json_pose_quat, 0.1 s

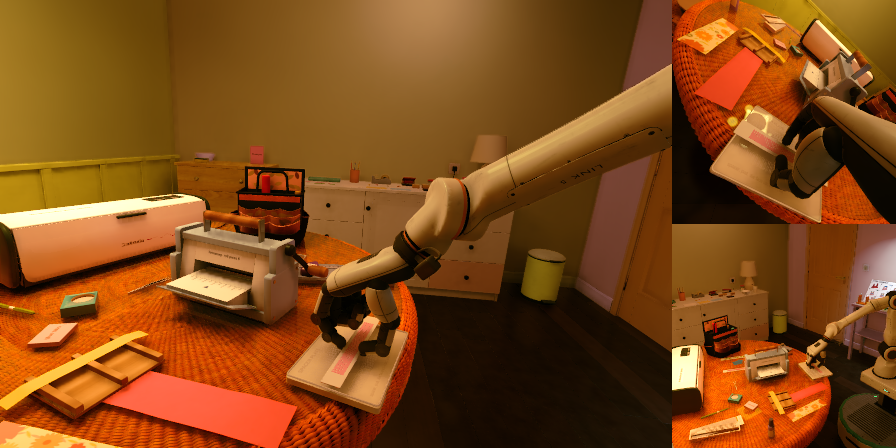R 511 -239 22, 0 0 -100, 97 -23 0, 10, tips 24 42 155, 25 85 158, 9 62 98, -14 59 88, -30 57 79. Base. Camera 461 266 363, 16 -96 -24, -98 -18 5
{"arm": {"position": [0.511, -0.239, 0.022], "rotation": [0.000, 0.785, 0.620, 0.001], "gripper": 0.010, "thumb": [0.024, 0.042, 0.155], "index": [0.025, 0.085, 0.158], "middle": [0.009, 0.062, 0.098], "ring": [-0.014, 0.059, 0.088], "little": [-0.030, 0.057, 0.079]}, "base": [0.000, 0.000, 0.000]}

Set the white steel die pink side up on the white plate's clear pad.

{"arm": {"position": [0.511, -0.239, 0.019], "rotation": [0.001, 0.785, 0.620, 0.001], "gripper": 0.000, "thumb": [0.024, 0.048, 0.153], "index": [0.026, 0.081, 0.156], "ring": [-0.014, 0.059, 0.087], "little": [-0.029, 0.057, 0.079]}}
